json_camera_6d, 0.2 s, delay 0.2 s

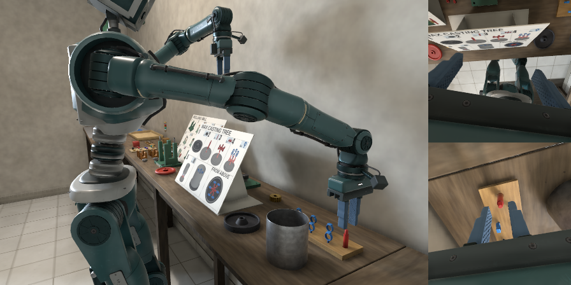R 339 200 714, 2 98 19, -89 11 -45, 28. L 34 -251 1056, 3 98 19, 18 18 -97, 110. Base. Camera 425, -2 -98 -19
{"right": {"position": [0.339, 0.200, 0.714], "rotation": [0.459, 0.162, -0.874, -0.888, 0.108, -0.446], "gripper": 0.028}, "left": {"position": [0.034, -0.251, 1.056], "rotation": [0.984, -0.059, 0.170, 0.178, 0.181, -0.967], "gripper": 0.110}, "base": [0.000, 0.000, 0.000]}

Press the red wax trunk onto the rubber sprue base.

{"right": {"position": [0.339, 0.241, 0.722], "rotation": [0.461, 0.162, -0.873, -0.887, 0.112, -0.448], "gripper": 0.028}, "left": {"position": [0.034, -0.251, 1.056], "rotation": [0.984, -0.058, 0.170, 0.178, 0.181, -0.967], "gripper": 0.110}, "base": [0.000, 0.000, 0.000]}
